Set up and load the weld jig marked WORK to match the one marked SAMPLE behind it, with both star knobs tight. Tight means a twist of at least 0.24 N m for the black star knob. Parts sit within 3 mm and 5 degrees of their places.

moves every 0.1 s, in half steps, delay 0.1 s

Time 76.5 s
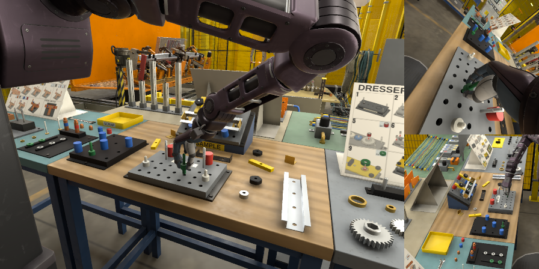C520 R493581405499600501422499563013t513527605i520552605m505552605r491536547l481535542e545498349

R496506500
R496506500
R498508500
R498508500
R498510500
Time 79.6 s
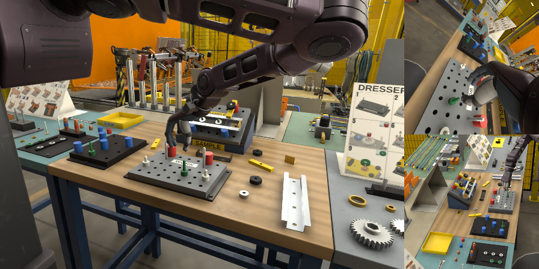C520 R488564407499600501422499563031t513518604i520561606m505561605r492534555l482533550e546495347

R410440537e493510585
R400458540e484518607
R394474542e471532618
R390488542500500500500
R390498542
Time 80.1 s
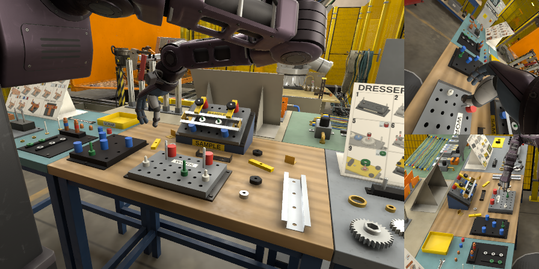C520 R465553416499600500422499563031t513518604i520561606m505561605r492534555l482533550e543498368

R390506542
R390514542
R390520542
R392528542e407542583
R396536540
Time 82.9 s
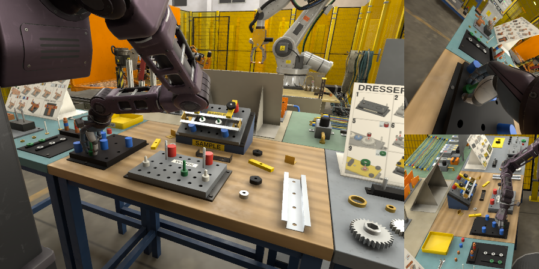C520 R415586437500600500422500563022t513521604i520556606m505557605r492534555l482533550e497529403

Rt500503500i500493499m500495500
Rt500504500i500493499m500495500
Rt500499500i499499499m500495500
Rt500502500i499498500m500499500
Rt501508498i499496498m500498498r500500499l500500499
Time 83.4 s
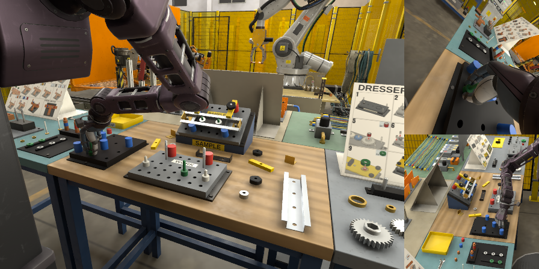C520 R415586437500600500422500563015t512522605i521550606m505550606r492534555l482533550e497529403

R500500498t501514496i499493498m500496497r500500497l501500498
Rt501512497
R498488498m500495498l501500498
R498470500i498493498r500500498l501500498
R510448495500498500500t502511497r500500498
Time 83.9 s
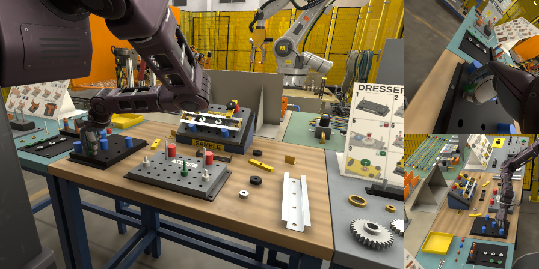C520 R415585436500600500422500563013t512524604i521550606m506550605r492534553l483533548e497529403

R529434486500496500500t502512497m499495498r500500498l500500498
R557436477500492500500t502513496i499492497m499494498r500500498l500500498
R582452467500490500500t502514496i499491497r500500498
R598472460498488500500t502515496r500501498l500500498e598452460
R606486456498488500500i498491497e601450446
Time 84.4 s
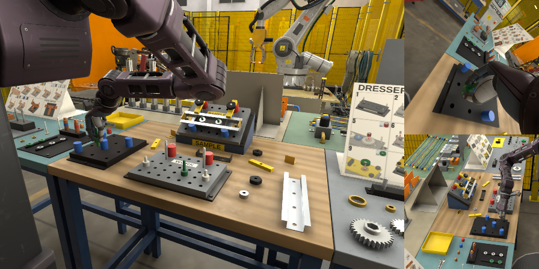C520 R425572433500600501420499559013t512524604i521549606m505549605r492533550l482533545e509522402

R606494458498488502500m500494497l500501499e595448439
R606498456500486500500r500501499e590446431
R604498458500486500500e580440429
R606496456500486500500
R604498458498488502500
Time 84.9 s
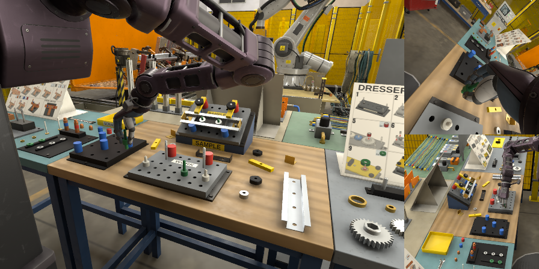C520 R450570422499600501414499550012t512524604i521549606m505549605r492535548l482534544e531509387

R604506458498488500500t502515495r499501499l500501499
R594518463498488500500
R576532470500490500500
R551540481500494500500e510492471
R528540490e503510484
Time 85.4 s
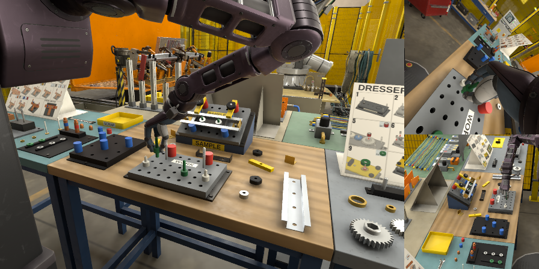C520 R474573413498600501409498541012t513525604i521549606m505549605r491536547l482535543e543495371

R510532495e500516492
R502520498
R498510498
hold
hold
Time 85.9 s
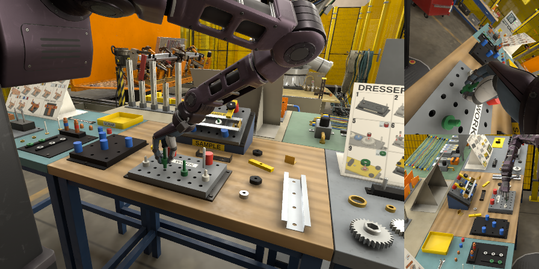C520 R478580411498600501409498540012t513525604i521549606m505549605r491536547l482535543e543498369

hold
R498500502
R496500504498500500500
R496502504
hold
R498502500
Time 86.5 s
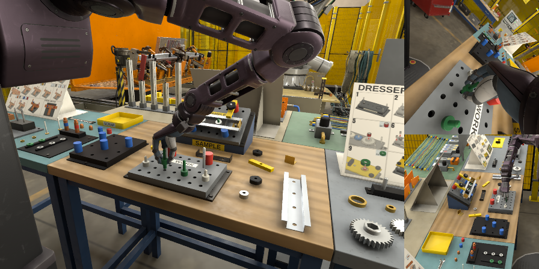C520 R478580412498600500409498540012t513525604i521549606m505549605r491536547l482535543e542498370

R498504500
R498506500
R496508500i497490496m500495498
R498508500
R498508500
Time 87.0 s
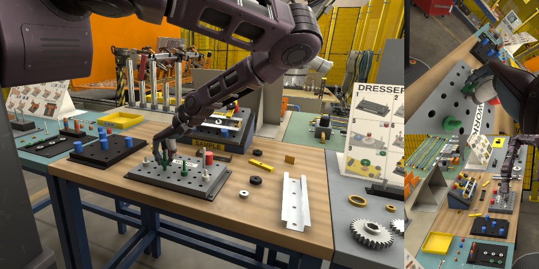C520 R478582412498600500409498540012t512524604i520549606m505549605r491536547l482535543e542499371

R498508498
R498510498
R498508500
R498508500
R498510500
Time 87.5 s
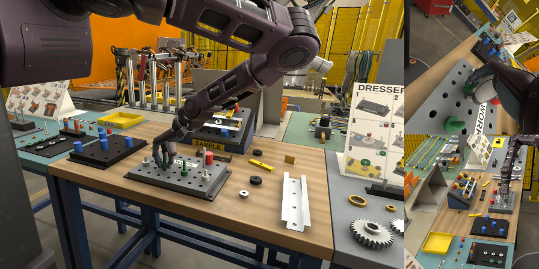C520 R478584412498600500409498541012t513525604i520550606m505550605r491536547l482535543e542500371

R498510500
R498508500
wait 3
Rt501507498i499495498m500497499
Rt499500500i500499500m500499500
Rt500498500i500502500m500502500
Rt500496500i500504500m500504500
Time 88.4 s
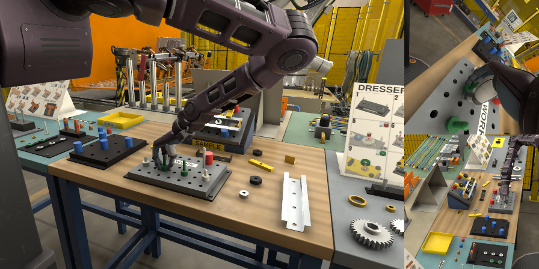C520 R478586412498600500409498541015t512523604i521551606m505550605r491536547l482535543e541501372

Rt500490500i500513500m500513500r500500501l500500501
Rt500488500i499514499m500514500r500497503l501498502
Rt501488500i499509500m500509500r500498505l500498504
Ri500502500r500499503l500499503
Rt500502500r500500502l500500502
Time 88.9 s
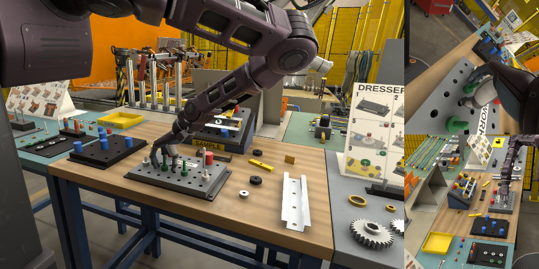C520 R478586412498600500409498541042t513510604i520565606m505564605r491533551l482533546e541501372

Rt500505500r500500502l501500501
Rt500505500l501500501
Rt500503500r500500502l500500501
R498488500r500500502l500500501
R498470500l500500501
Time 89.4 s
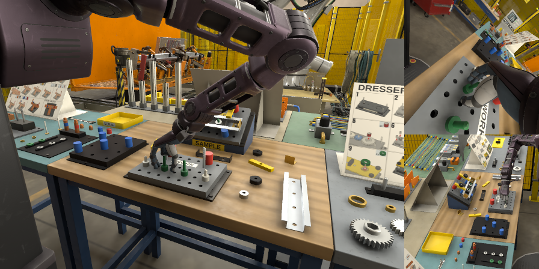C520 R478586412498600500409498540037t513514604i520564606m505564605r491534553l482533548e541501372

R494446504500496500500r500500502l500500501
R487424511500492500500l500500501
R472414530500484500500l501500501
R453422551500474500500l501500501
R436446572498464498500
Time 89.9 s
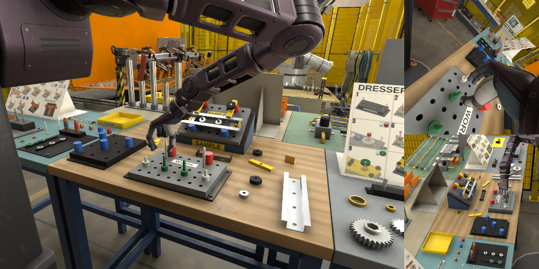C520 R475570416498600500406498534037t513515604i520564606m505564605r491533556l482533549e543494373

R426476582498458498500
R421500587500456498500e428516614
R419516587502456500500e416530607
R421524587502456500500
R423530584502456500500
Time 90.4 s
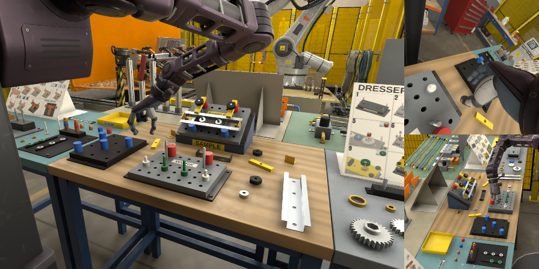C520 R457567436499600499400499499037t513515604i520564606m505564605r491533556l482533550e529494398

R422532582502456500500
R426536580502458498500
R440540565502466498500
R460548542504478498500
R481546519504490500500
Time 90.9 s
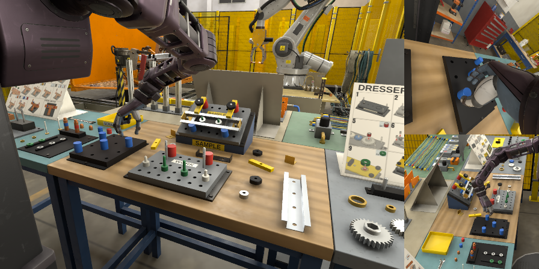C520 R440576454499600498406499466036t513515604i520564606m505564605r491533556l482533550e501507416

R496536504e474518503
R500522500
hold
hold
hold
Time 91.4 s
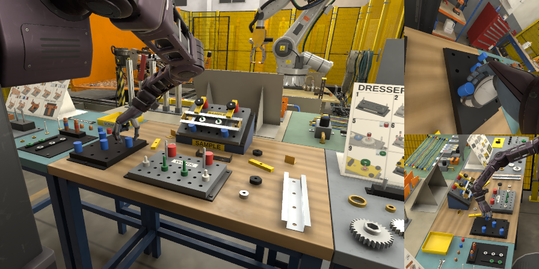C520 R439582456499600500407499464036t513515604i520564606m505564605r491533556l482533550e493511417

hold
R504498498
R504498496
R504500496
hold
R498500498
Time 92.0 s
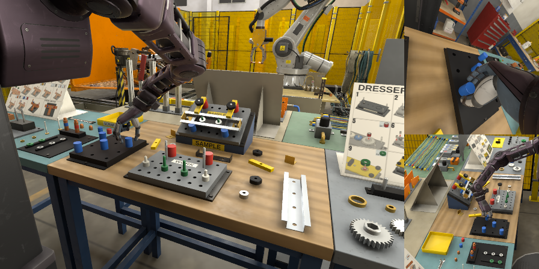C520 R440582455499600500407500464036t513515604i520564606m505564605r491533556l482533550e494511417

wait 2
Rt500505500i500494500m500495500
hold
Ri500493500m500495500
Rt500504500i500493500m500495500
Rt500504500i500493500m500495500
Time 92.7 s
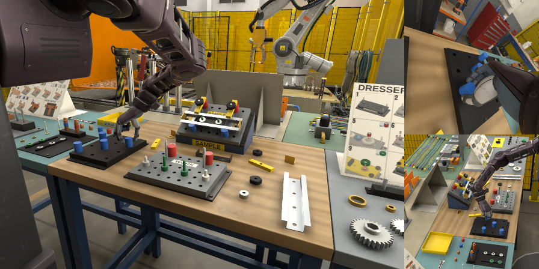C520 R440582455499600500407500464027t513519604i520557606m505559605r491533556l482533550e494511417

Rt500504500i500493499m500494500
Rt500499500i499499499m500494500
Rt500502499i499496499m500499499
Rt500508498i499494498m500498498r500500499
Rt501513497i499492498m500497498r500500497l500500498
